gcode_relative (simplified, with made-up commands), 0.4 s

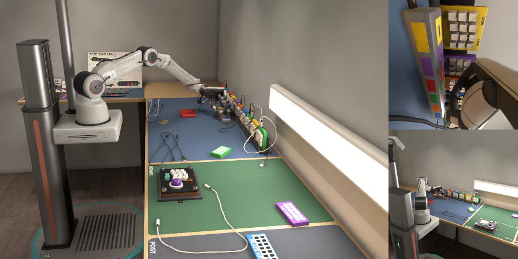R 773 234 49, 12 -84 -52, 98 2 20, 0, tips 23 54 154, 26 77 157, 10 64 89, -14 61 79, -32 60 72. Base. Camera 350 -1652 659, 12 93 -35, 99 -12 1

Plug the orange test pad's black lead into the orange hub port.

G91 G1 X-0.4 Y0.2 Z-7.1 A-0.4 B-0.4 C0.1 S0.0
